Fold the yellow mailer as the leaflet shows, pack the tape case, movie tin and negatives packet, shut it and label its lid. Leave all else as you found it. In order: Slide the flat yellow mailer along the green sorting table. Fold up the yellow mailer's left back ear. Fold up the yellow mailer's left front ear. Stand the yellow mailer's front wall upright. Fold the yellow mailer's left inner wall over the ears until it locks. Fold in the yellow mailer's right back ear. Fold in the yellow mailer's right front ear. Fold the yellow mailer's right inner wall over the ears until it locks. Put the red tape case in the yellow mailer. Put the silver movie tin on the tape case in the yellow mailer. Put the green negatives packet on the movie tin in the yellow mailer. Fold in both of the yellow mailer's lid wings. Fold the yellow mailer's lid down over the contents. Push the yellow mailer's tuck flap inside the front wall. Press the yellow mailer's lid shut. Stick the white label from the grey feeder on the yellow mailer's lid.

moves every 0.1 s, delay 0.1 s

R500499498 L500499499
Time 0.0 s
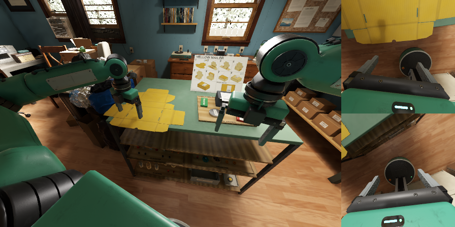C539 R551567306499600500591500458110e634524264 L453584354501600500591499458110e368543317 E526539

E490500
E466502
R501500499 E433503
L501499498 E400505
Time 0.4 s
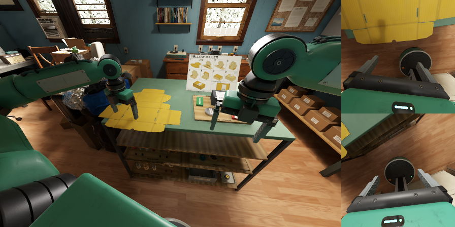C540 R542566311500600499595500468110e629523278 L439584348501600500595499468110e359543302 E520539

E378506
E371506
E383506
E410504
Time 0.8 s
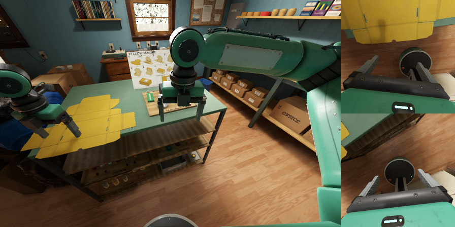C541 R497566320500600499598500518110e589523334 L389583302501600500598499518110e342542223 E491541

hold
hold
hold
hold
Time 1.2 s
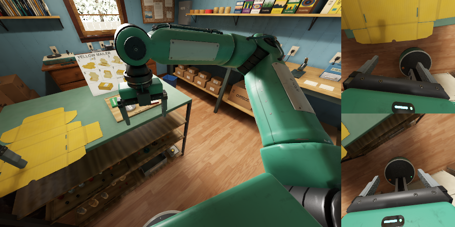C541 R480566318500600499593500535110e568523348 L378583280500600501593499536110e345542194 E480541

hold
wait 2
B500501500
B502506502
R501499499 B504513506
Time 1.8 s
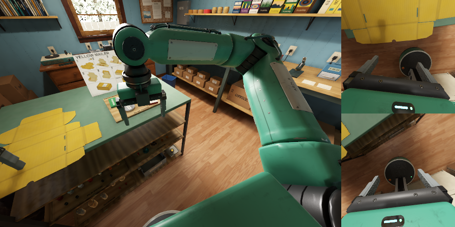C541 R480566318500600499593500536110e567523348 L377583280500600501593500536110e345542194 E480541

B507523510
B510532513
B512540516
B514547519
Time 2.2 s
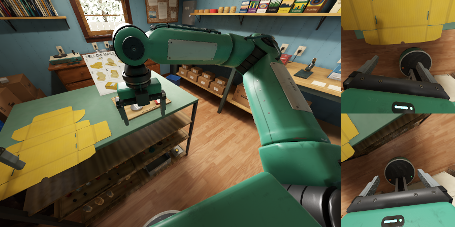C541 R480566318500600499593500536110e567523348 L377583280500600500593500536110e345542194 E480541

B516553521
B517558524
B518563526
B519566527
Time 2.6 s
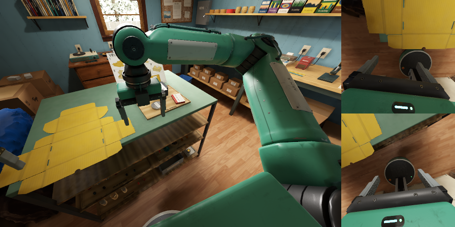C541 R480566317500600499593500536110e567523348 L377583280500600500593500536110e345542193 E480541

B520569528
B520570529
B520570529
B520569528
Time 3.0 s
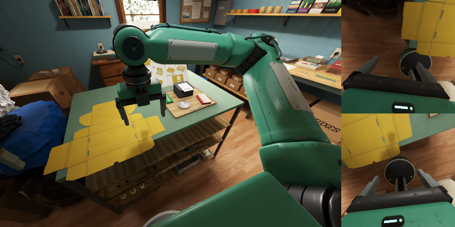C541 R480566317500600499593500536110e568523348 L377583280501600501593499536110e345542193 E480541

B519566527
B518562525
B517557523
B515551521
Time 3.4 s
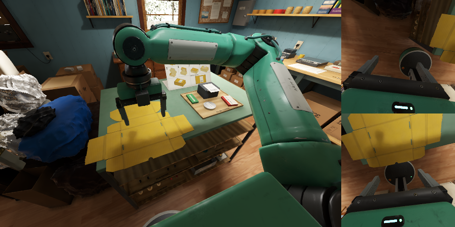C541 R480566318500600499593500536110e568523348 L378583280501600501593499536110e346542194 E480541

B513544519
B511538516
B509530512
B506520508
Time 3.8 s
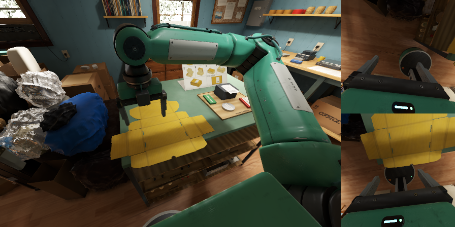C541 R480566318500600499593500536110e569523348 L378583280501600501593499536110e346542194 E480541

B504511505
hold
hold
hold
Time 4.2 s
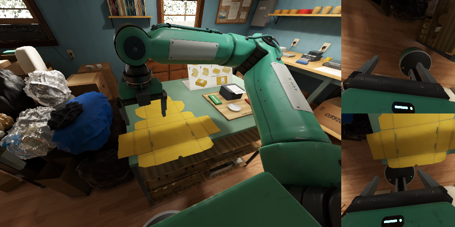C541 R480566318500600499593500536110e568523348 L378583280500600501593499536110e345542194 E480541

hold
hold
R506506500499508501500 L519503517501493497460
R513512501497516501500 L538505536501485495460
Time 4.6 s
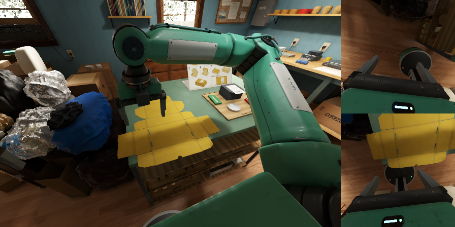C541 R481567318500600499595500532110e569523348 L380584283502600501592498539110e346541197 E480541

R518515503496519501500 L548507546501481494460e504467554
R517515503497519501500 L547507546501481493500
R515514501497519502500 L546507544502481492500
R514514500497519502500 L545507544502481492460
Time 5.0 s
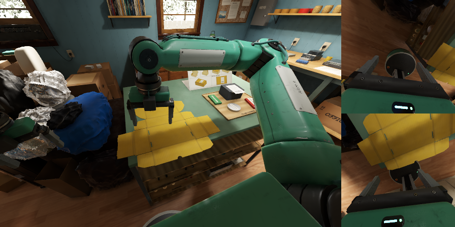C541 R486573318497600494600503505110e577527348 L398587301511599504577489562087e347529218 E480541

R514515501497519501500 L545507544502481493460e514485553
R515515501497519501500 L546507545502481493460e517485552
R515515502497519501500 L546507545502481493460e519488551
R515514501497519501500 L546507546502481492471e522492551
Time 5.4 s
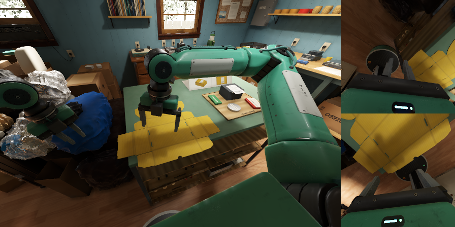C541 R492580319494599491597504477110e586531347 L416591320519598509557482580007e353523239 E480541

R514514501497519502500 L546506546502481492500
R514515501497519502500 L545507545502481493500
R514515502496519501500 L545507546502481493500e528498547
R514514502496519501500 L545507546502481493500e531498545
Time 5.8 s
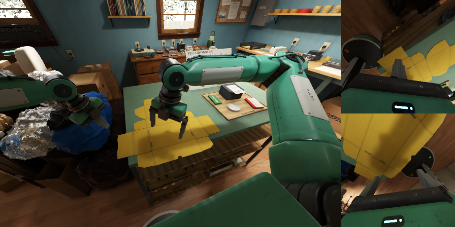C541 R498586320489599488587504451110e595535345 L434594340525595517531476592000e364521259 E480541

R514514502497519501500 L544506546502481493500e533499543
R514514501497519501500 L545506546503481493500e535502542
R514515501497519501500 L544506546503481493500e537503540
R513515501497519501500 L543507545502481493500e539504538
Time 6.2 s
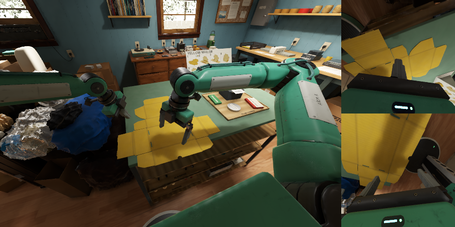C541 R503592321484598487570502429110e604539341 L452597359528592526503472596000e378521277 E480541

R514515502497519501500 L543507546502481492500e542505537
R514515502497519501500 L543507546502481492500
R514518502497519501500 L543506546502481493500
R512519502497518501500 L541507543502481493500
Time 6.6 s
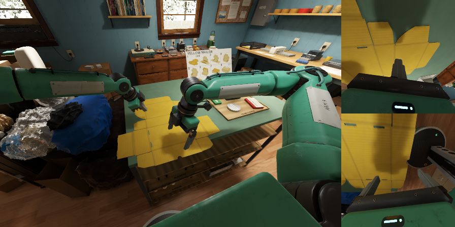C541 R509600323480597487548499412110e613544337 L469601378530589535475472593000e395524291 E480541

R510520501498515501500e515509491 L533512535502485494500e542511524
R506521500499511501500 L523517525502489496500e532513518
R502524499 L512524513502494498500e520516513
R500526499500502500500 L504528505
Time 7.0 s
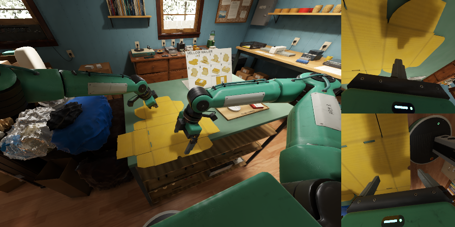C541 R512609323476596489533497406110e617548334 L479608390528586541458472587000e408529299 E480541

R499517499 L499520500
R499506499
hold
hold
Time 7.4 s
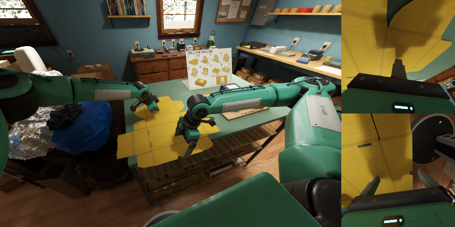C541 R512614323476596489532497405110e618550335 L480613390529586542458472586000e409531300 E480541

R500499499
hold
hold
R499498499 L499498498
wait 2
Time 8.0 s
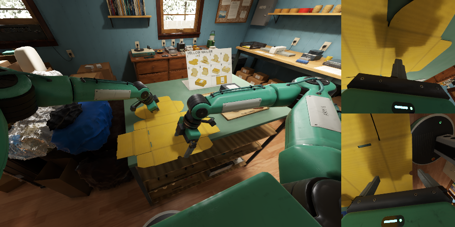C541 R512613324476596489532497405110e617550335 L479613390528586542458472586000e409531300 E480541

hold
R499506498 L500505500
R499514498 L500512501
R499518499 L499516501
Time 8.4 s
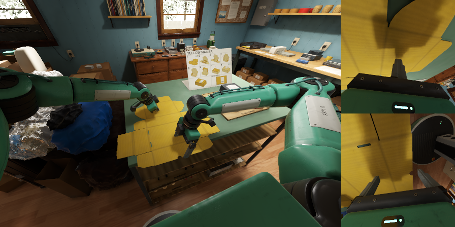C541 R512616323476597489532497405110e617551335 L480616391529586542458472586000e409533301 E480541

R498516499 L499513501
R499510498 L499509501
L499509501
hold
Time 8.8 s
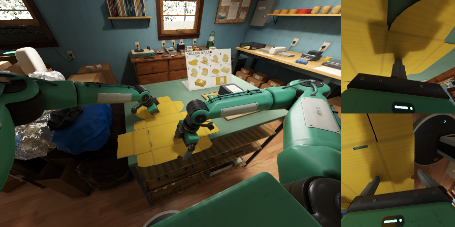C541 R512619325475597492532500405110e617553336 L479617392529586543458471586000e409535302 E480541

hold
R489508500 L489508502
R478508501 L478507503
R466508502e462499524 L466507504e482507495
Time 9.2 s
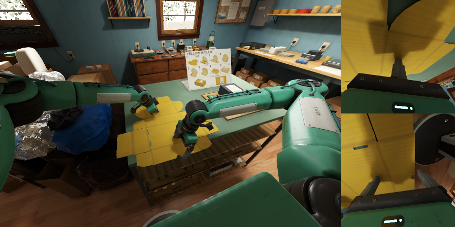C541 R507619325475597493531501405109e612553339 L476617393529586543458471586000e405536302 E480541

R460508501e458499524 L461508504499499500500e481504493
R466508500495498499500e465499519 L466508503e485506495
R474508497494497500500e470487513 L475508502
R479508496e466455508 L480508501
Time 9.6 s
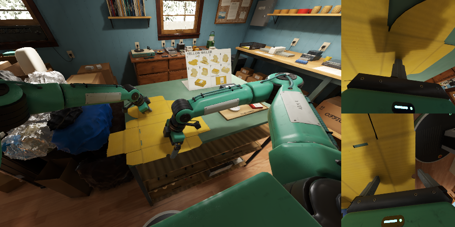C541 R496619326476597493531501405110e599548346 L465617393530585543457472586000e399537299 E480541

R481508498e463442504 L481508501
R481508499e463455502 L479508501
R474508501e459470504 L472508503
R465508501e453481507 L464508504
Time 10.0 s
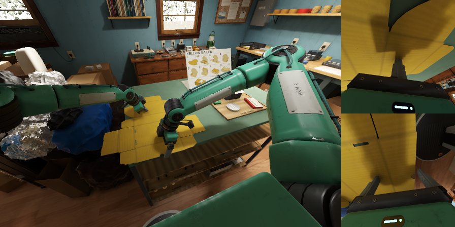C541 R488619327476597492532500405110e584526346 L458617394530586543457472586000e395538297 E480541

R458508501496498499500e450491508 L458508504
R456508501e453502509 L457508504
R458508500e459510509 L458508504
R460508501e463513508 L460507504
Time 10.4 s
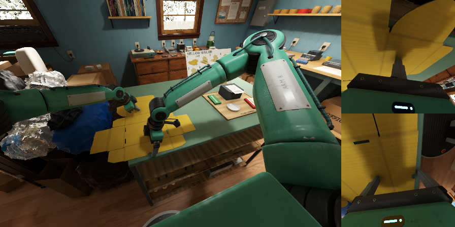C541 R473619328476597492533501405110e566521348 L443617395530585543457472586000e387542293 E480541

R472508499 L471508502
R487508497 L485508500
L494507500500499502500
hold
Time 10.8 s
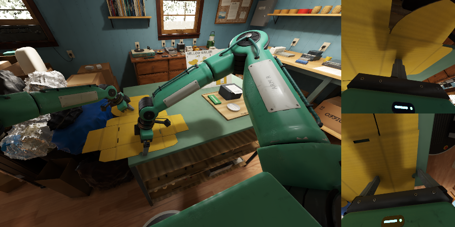C541 R466619328476597492532501405110e560521348 L436617396529586543457472586000e384543291 E480541

hold
L491491484495505494500
L484477469491510487500
L473476462492510485500
